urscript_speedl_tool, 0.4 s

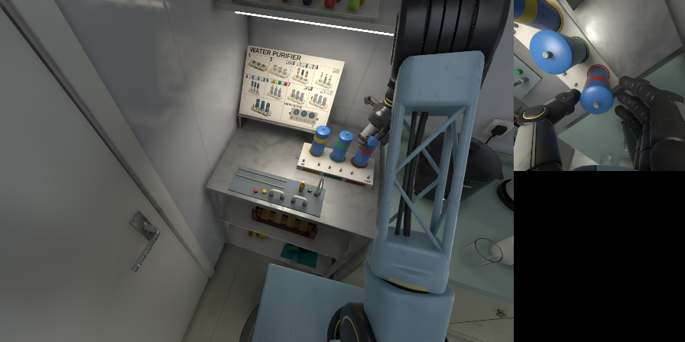R 466 696 663, 0 100 -1, 88 1 48, 65, tips 0 -45 176, 30 42 178, 0 43 178, -30 42 178. Base. Camera 1673, 0 81 59, 100 0 0

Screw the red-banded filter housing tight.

speedl(in_tool([0.003, 0.000, -0.001, -0.01, -0.01, -1.81]), a=5)
rq_move(148)
set_thumb([0.000, 0.000, 0.000])
set_index([0.000, 0.000, 0.000])
set_middle([0.000, 0.000, 0.000])
set_ring([0.000, 0.000, 0.000])
set_base([0.000, 0.000, 0.000])
